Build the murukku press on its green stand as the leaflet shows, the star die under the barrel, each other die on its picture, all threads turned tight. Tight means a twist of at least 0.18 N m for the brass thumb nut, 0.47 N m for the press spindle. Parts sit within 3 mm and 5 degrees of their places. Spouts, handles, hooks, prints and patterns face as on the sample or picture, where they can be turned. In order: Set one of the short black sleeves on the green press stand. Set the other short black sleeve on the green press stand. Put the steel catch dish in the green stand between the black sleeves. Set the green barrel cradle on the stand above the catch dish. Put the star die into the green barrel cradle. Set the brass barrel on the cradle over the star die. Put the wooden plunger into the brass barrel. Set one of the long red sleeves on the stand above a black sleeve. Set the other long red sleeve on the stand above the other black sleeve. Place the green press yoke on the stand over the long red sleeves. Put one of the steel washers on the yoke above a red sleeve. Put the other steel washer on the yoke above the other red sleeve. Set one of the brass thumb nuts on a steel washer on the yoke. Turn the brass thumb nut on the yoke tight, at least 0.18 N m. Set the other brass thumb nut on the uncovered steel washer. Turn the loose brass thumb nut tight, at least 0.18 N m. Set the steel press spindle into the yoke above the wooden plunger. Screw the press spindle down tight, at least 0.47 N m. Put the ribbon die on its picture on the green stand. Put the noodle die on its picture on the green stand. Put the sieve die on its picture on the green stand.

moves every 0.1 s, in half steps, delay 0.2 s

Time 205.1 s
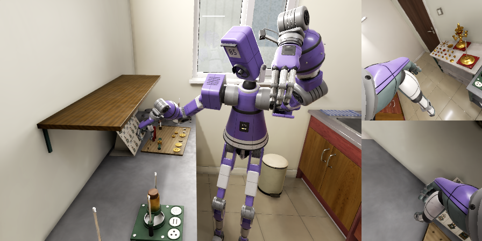C522 R448648542504600504400504498037t515521624i524573625m506573625r490540566e508632597 L568542398500600500539500592096t515512623i521394624m504394625r487393622e619550445

R498510607503518502500
R501512607503518502500
R502514608503518502500e560496533
R502514605503518502500
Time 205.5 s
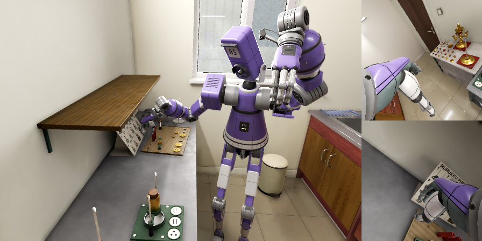C522 R448651566503600505401502512037t515521624i524573625m506573625r490540566e523634605 L568542398500600500539500592096t515512623i521394624m504394625r487393622e619550445

R502514608503518502500
R501516607503518502500
R502516605503518502500
R503516603503518502500
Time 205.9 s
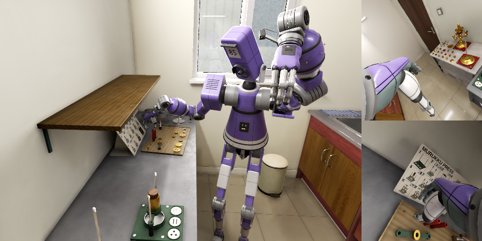C522 R448654592502600506404500527037t515521624i524573625m506573625r490540566e534633610 L568542398500600500539500592096t515512623i521394624m504394625r487393622e619550445

R503518603503518502500
R503520606503518502500
R502522600503516502500
R503522589503516502500
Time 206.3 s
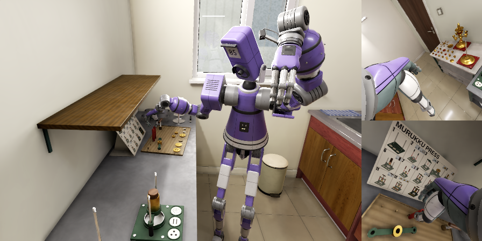C522 R449658613502600508408499538037t515521624i524573625m506573625r490540566e541632612 L568542398500600500539500592096t515512623i521394624m504394625r487393622e619550445

R503520567503512502500
R501516542502506501500
R501510520502504501500
R499504504
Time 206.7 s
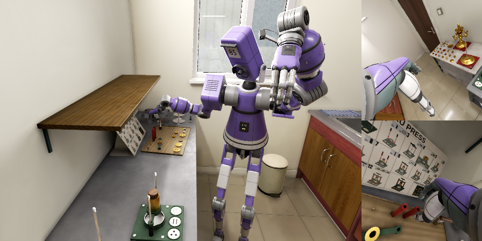C522 R449663629502600509411497546037t515521624i524573625m506573625r490540566e543632613 L568542398500600500539500592096t515512623i521394624m504394625r487393622e619550445

hold
hold
hold
hold
R501500498
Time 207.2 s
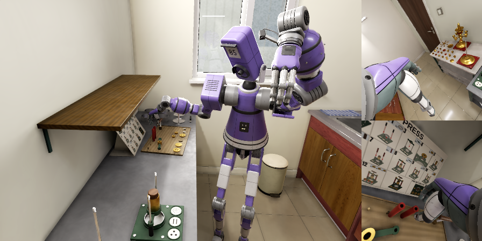C522 R449663629501600509412497547037t515521624i524573625m506573625r490540566e544632613 L568542398500600500539500592096t515512623i521394624m504394625r487393622e619550445

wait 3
R500514500
R500528500
R500534500
R500536500
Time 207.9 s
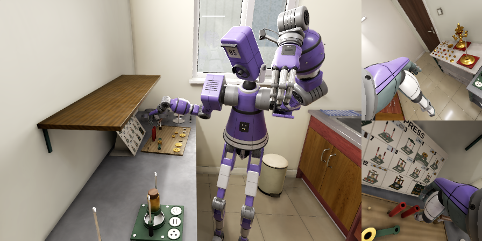C522 R449667629501600509412497547037t515521624i524573625m506573625r490540566e544633612 L568542398500600500539500592096t515512623i521394624m504394625r487393622e619550445

R502530501
R502520501
R500510500
hold
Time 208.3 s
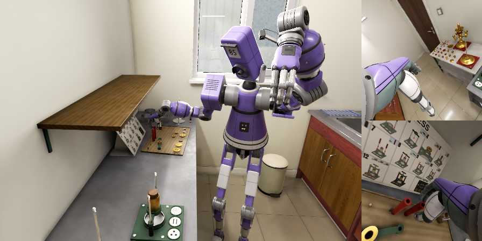C522 R449672629501600509412497547037t515521624i524573625m506573625r490540566e545635610 L568542398500600500539500592096t515512623i521394624m504394625r487393622e619550445

hold
Rt500502500i500498500m500498500
Rt500504500i500495500m500495500
Rt500504500
Rt500504500i500495500m500495500
Rt500503500i500495500m500495500
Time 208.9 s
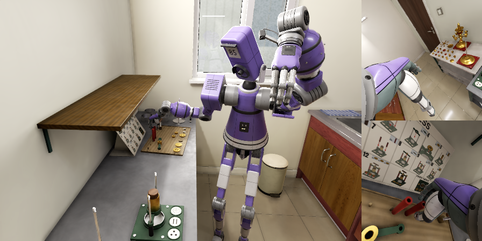C522 R449673629501600509412497547031t515524624i524569625m506570625r490540566e545635610 L568542398500600500539500592096t515512623i521394624m504394625r487393622e619550445

Rt500503500i500495500m500495500
Rt500503500i500495500m500495500
Rt499503500i500495500m500495500
Rt499503500i500495500m500495500
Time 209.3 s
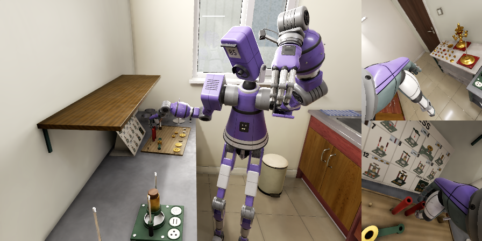C522 R449672629501600509412497547021t516527624i524563625m506564625r490540566e545635610 L568542398500600500539500592096t515512623i521394624m504394625r487393622e619550445

Rt500504500i500495500m500495500
Rt500499500i500494500m500495500
Rt500503499i499498499m500499499
Rt501511497i499497498m500497498r500501498
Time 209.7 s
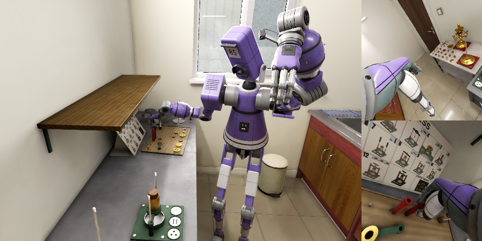C522 R449672629501600509412497547014t515529625i524557626m506558626r490540566e545635610 L568542398500600500539500592096t515512623i521394624m504394625r487393622e619550445

Rt502519495i498495498m500495497r500500497
Rt501513497i499495498m500496498r500500497
Rt501510497m499495498r500500497
Rr500500497
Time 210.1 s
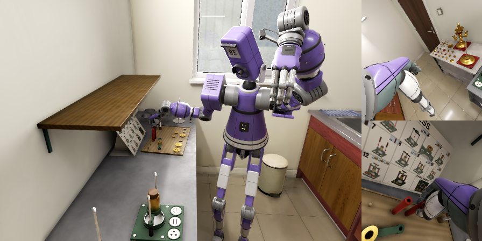C522 R449672629501600509412497547012t515531624i524558626m507558625r490540563e545635610 L568542398500600500539500592096t515512623i521394624m504394625r487393622e619550445

Rr500500497
hold
R500498500r500501497
R500484500
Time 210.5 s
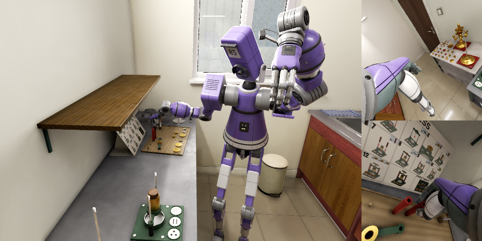C522 R449673629501600509412497547012t515531624i524558625m506558625r490540559e545635610 L568542398500600500539500592096t515512623i521394624m504394625r487393622e619550445

R500468500
R496456499r500501499
R489450495502498501500
R474448485502494504500
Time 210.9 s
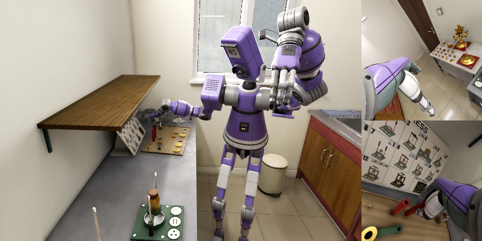C522 R449666629501600509412496547012t515531624i524558625m506558625r490542557e544633612 L568542398500600500539500592096t515512623i521394624m504394625r487393622e619550445

R458446469504490508500t500510497r500501499
R455454445504488508500
R461462425504484508500
R473472407503482507500
